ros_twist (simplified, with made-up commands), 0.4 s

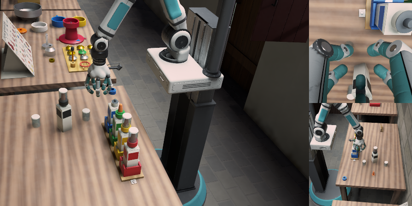R 435 14 200, 0 1 -100, 80 60 0, 48, tips 0 -32 147, 30 -10 147, 19 26 147, -18 26 147, -30 -10 147. Base. Camera 737 1358 1093, -34 -75 -56, -94 34 11

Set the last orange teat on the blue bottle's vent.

twist: {linear: {x: 0.178, y: -0.195, z: -0.091}, angular: {x: 0.00, y: 0.00, z: 0.00}}
gripper: {position: 0.048}
thumb: {thumb_x: 0.000, thumb_y: 0.000, thumb_z: 0.000}
index: {index_x: 0.000, index_y: 0.000, index_z: 0.000}
middle: {middle_x: 0.000, middle_y: 0.000, middle_z: 0.000}
ring: {ring_x: 0.000, ring_y: 0.000, ring_z: 0.000}
little: {little_x: 0.000, little_y: 0.000, little_z: 0.000}
cmd_vel: {linear: {x: 0.000, y: 0.000}, angular: {z: 0.000}}
